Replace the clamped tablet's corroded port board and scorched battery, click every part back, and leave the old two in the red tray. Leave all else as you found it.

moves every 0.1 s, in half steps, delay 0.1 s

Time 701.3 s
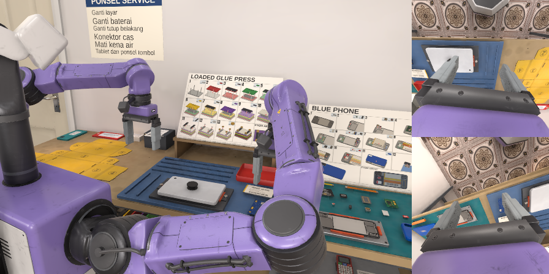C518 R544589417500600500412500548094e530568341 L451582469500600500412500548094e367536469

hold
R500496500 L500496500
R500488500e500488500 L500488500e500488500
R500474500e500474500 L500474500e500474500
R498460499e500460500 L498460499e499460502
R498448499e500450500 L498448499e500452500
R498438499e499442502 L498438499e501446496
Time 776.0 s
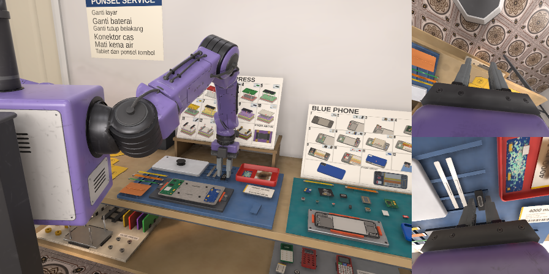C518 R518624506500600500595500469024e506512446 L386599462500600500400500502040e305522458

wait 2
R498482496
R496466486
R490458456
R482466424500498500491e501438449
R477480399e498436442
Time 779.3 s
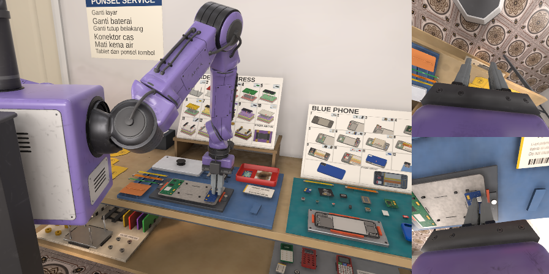C518 R510623470500600500596500471008e506495429 L386599462500600500400500502040e305522458

R498496499500504500500
R500498500
hold
hold
R500504500500502500500
R502506501
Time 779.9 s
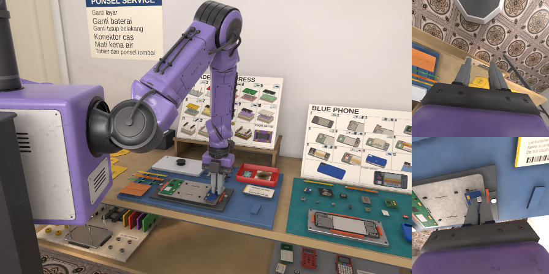C518 R510622470500600500595500468008e506494429 L386599462500600500400500502040e305522458

R502506501500502500500
R502504501500502500500
hold
R500500500
hold
hold
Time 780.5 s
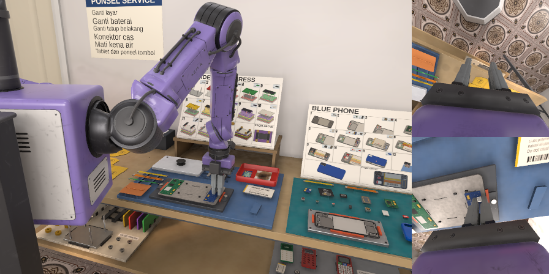C518 R511623470500600500594500467008e506495430 L386599462500600500400500502040e305522458

hold
R500502500
R500502500500502500500
R500504500
hold
R500502500500500500510
R500502500500500500508
hold
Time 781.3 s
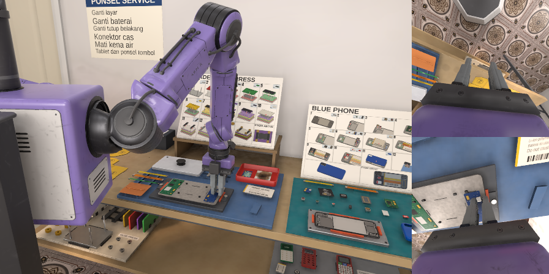C518 R511623470500600500594500466018e506495430 L386599462500600500400500502040e305522458

R498496493
R494492485
R487492481
R481496482500500500483
R482502488
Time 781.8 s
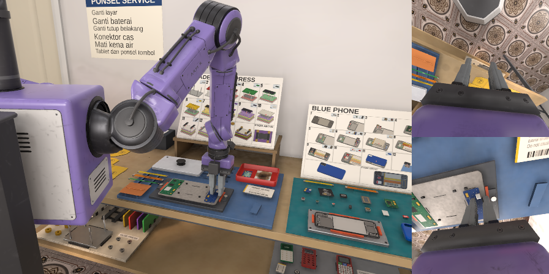C518 R510622469500600500594500466016e505494429 L386599462500600500400500502040e305522458

R491508495
R497514497
R500518500
R500518500
R500522500
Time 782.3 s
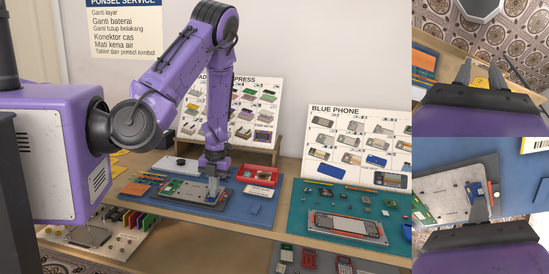C518 R508623467500600500594500466000e504493430 L386599462500600500400500502040e305522458

R500528500
R500532500
hold
hold
hold
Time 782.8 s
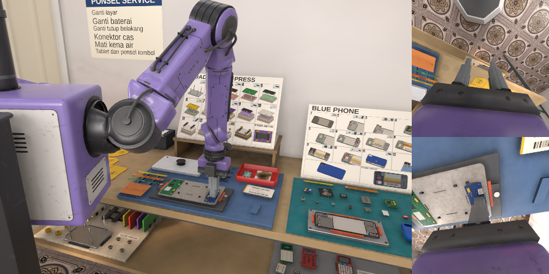C518 R508623467501600501594499466000e504494430 L385599461501600500400501502040e305522458

R500518500
R500506500
R500500500
R500498500
R500496500
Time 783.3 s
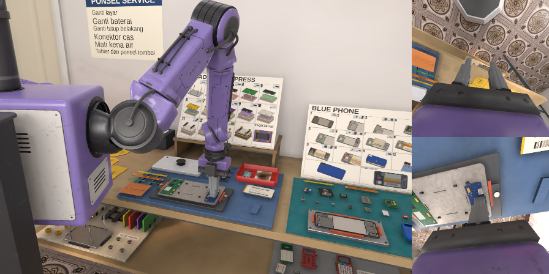C518 R508623467500600500594500466000e504494429 L386599462500600500400500502040e305522458

hold
hold
hold
hold
R500494500500500500515
R502490501500498500500
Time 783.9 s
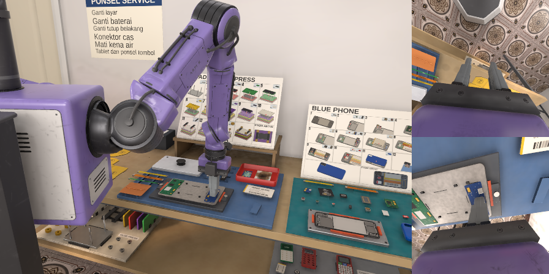C518 R508623467500600500594500466000e504493429 L386599462500600500400500502040e305522458

R505490507500490500500e498496496
R511494512500482500500
R515498517500484500500
R516500518
R511504514
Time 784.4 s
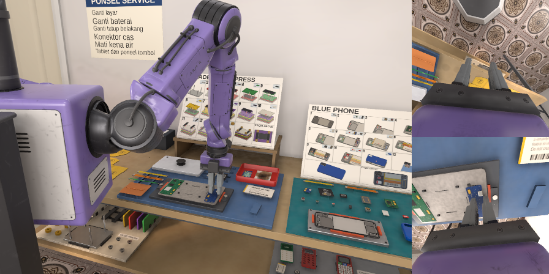C518 R509621469500600500597500474015e505493428 L386599462500600500400500502040e305522458

R505508507
R502510501
R498510499
R500508500
hold
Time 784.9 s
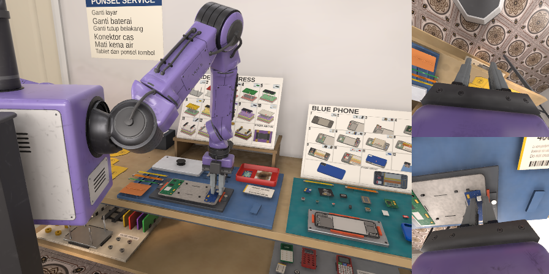C518 R510623470500600500597500474015e506495429 L386599462500600500400500502040e305522458

hold
hold
R500500500500500500485
hold
hold
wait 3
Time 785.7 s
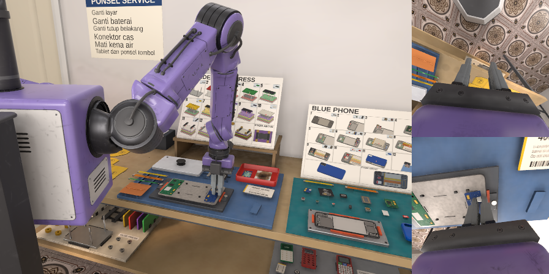C518 R510623471500600500597500475009e506495429 L386599462500600500400500502040e305522458

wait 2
R498498499
R498496499
R500494500500504500500
R503498500500514500500
R503500500500518500500
hold
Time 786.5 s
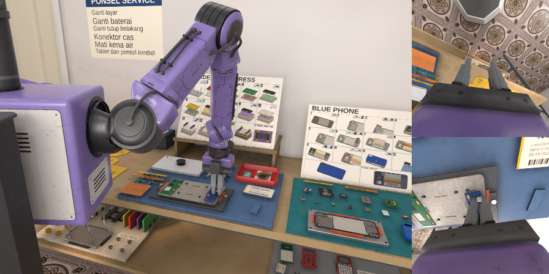C518 R511623470500600500595500470008e506495429 L386599462500600500400500502040e305522458

hold
R500500500
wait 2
R500500500500498500500
R500502500500496500500
hold
R500504500
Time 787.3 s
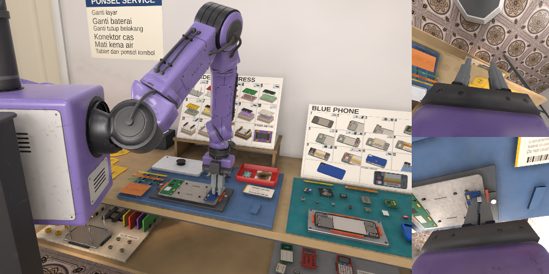C518 R511623470500600500595500468008e506495429 L386599462500600500400500502040e305522458

hold
R500502500501500498510
hold
hold
hold
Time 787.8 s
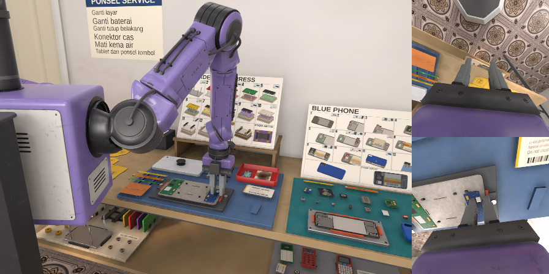C518 R511623470500600500595500468018e506495430 L386599462500600500400500502040e305522458

R498500499
R498494496
R496486489
R494486482
R491490477
R485500483
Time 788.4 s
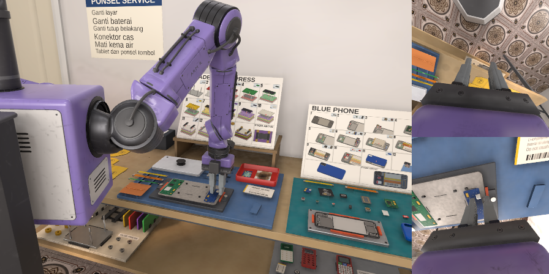C518 R510621469500600500595500468018e505493428 L386599462500600500400500502040e305522458

R484504495499500502481
R486510501
R493512502
R499516502
R500518500
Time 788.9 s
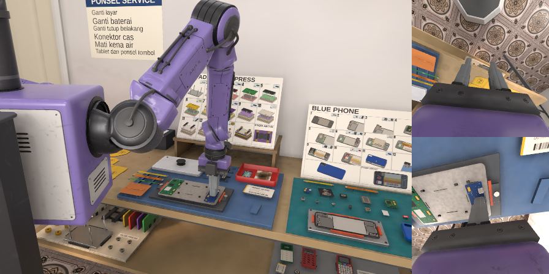C518 R507623467500600500595500468000e504493429 L386599462500600500400500502040e305522458

R500516500
R500520500500500500500
R500526500
R501528498
hold
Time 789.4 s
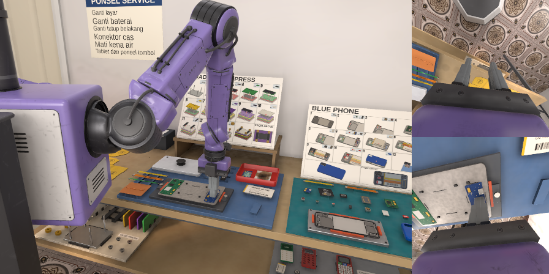C518 R507623467500600500595500468000e504494430 L386599462500600500400500502040e305522458

R501530498
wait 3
R501532498
hold
hold
R501518498
R501506498
R501500498
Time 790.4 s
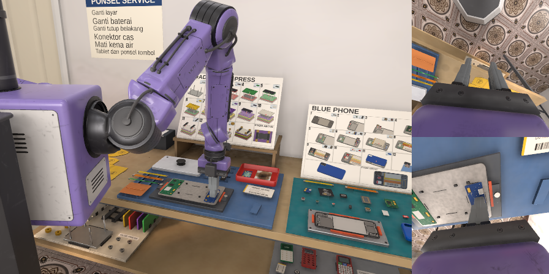C518 R507623467501600500595500468000e504494430 L385599462501600500400501502040e305522458

R500496500
hold
hold
hold
hold
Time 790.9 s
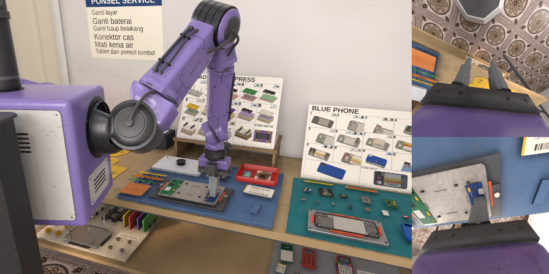C518 R507623467500600500595500468000e504493429 L386599462500600500400500502040e305522458

hold
R501496498500500500514
R502490501
R511490512500494500500
R521496522500488500500e510508500
R519502521
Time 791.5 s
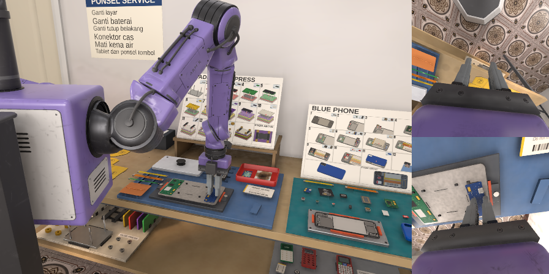C518 R508621468500600500595500469014e505493428 L386599462500600500400500502040e305522458

R513508513500494500500
R503510505
R500510500
hold
hold
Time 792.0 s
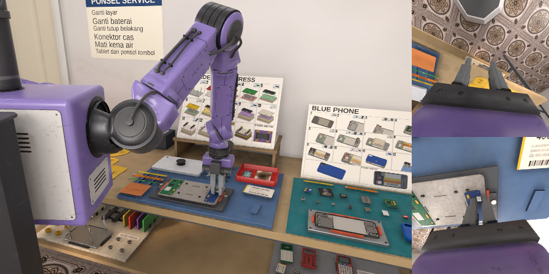C518 R511623470500600500596500473014e506495429 L386599462500600500400500502040e305522458

hold
R500502500500500500486
hold
hold
hold
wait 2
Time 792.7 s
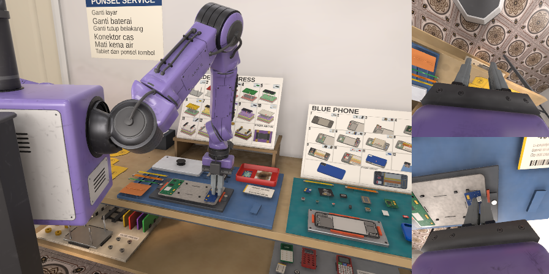C518 R510623470500600500596500474008e506495429 L386599462500600500400500502040e305522458

R500500500
R500498500
R500496500
R503496500500506500500
R503498500500512500500
R503500500500512500500
hold
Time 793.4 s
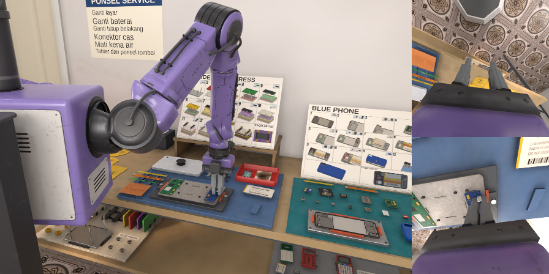C518 R511623470500600500595500469008e506495429 L386599462500600500400500502040e305522458

hold
hold
R500500500
R500502500
hold
R500504500
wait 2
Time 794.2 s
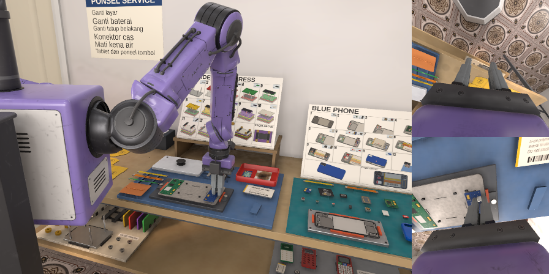C518 R511623470500600500595500468008e506495430 L386599462500600500400500502040e305522458

R500502500
hold
hold
R498500499
hold
hold
R500500500500500500510
R500500500500500500504
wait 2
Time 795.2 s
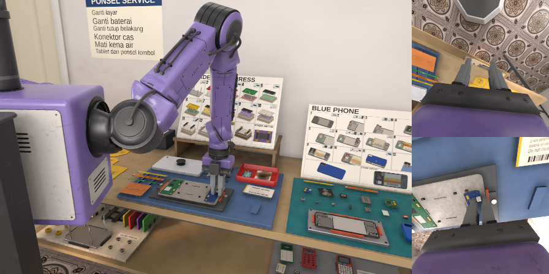C518 R510623470500600500595500468012e506495430 L386599462500600500400500502040e305522458

R500498500
R500492500
R500486497
R496486492
R493490486
R485498483
R481502485500500500487
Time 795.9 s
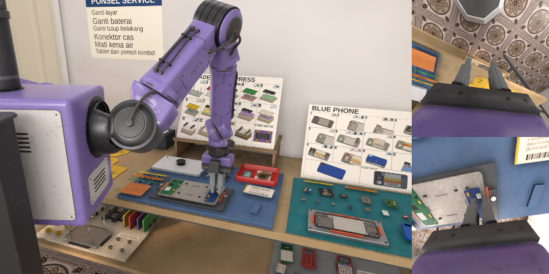C518 R510621469500600500595500468012e505493428 L386599462500600500400500502040e305522458

R485508490
R491508495
R497508497
hold
R500502500
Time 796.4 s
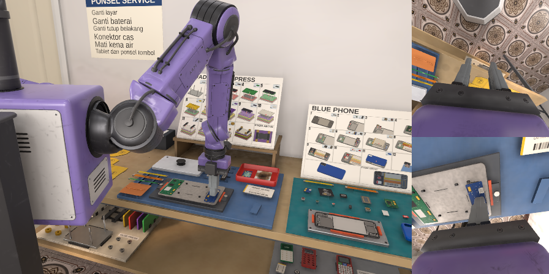C518 R507622467500600500595500468000e504493429 L386599462500600500400500502040e305522458

hold
hold
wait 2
R500496500500500500514
R502492501
R511492512500494500500
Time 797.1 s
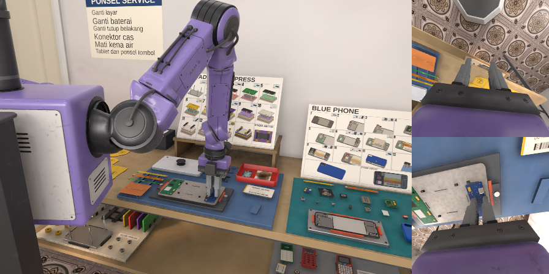C518 R507622467500600500595500468014e504493429 L386599462500600500400500502040e305522458

R521496522500488500500
R521502522
R513506513
R505508504
R498508499
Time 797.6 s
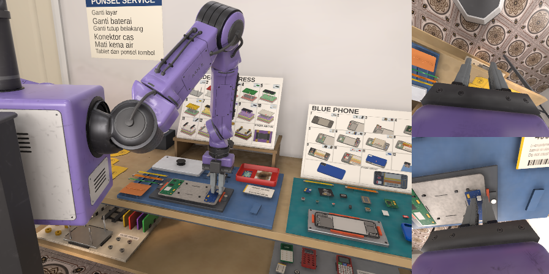C518 R511622470500600500596500473014e507495428 L386599462500600500400500502040e305522458

R498506499
hold
hold
hold
R500500500500500500486
hold
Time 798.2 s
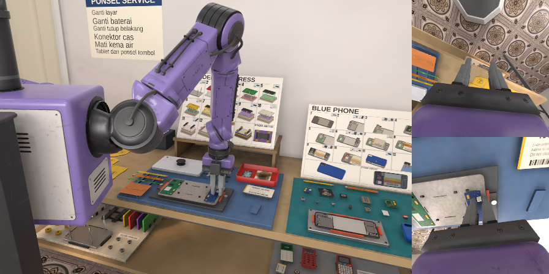C518 R511623470500600500596500473014e507495429 L386599462500600500400500502040e305522458

hold
hold
R500500500500502500500
R501498498501508498500
R501496498501512498500
hold
